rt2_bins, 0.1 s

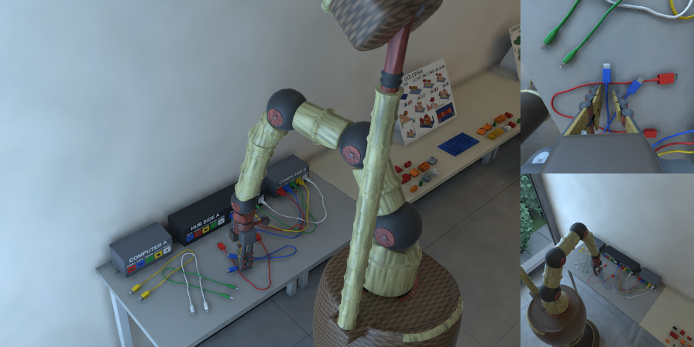R 512 145 23, 0 0 -100, 99 -12 0, 23. Base. Camera -592 879 1423, 65 -46 -61, -57 -82 3

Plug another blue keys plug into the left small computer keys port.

0 129 133 131 128 128 128 211 128 128 128
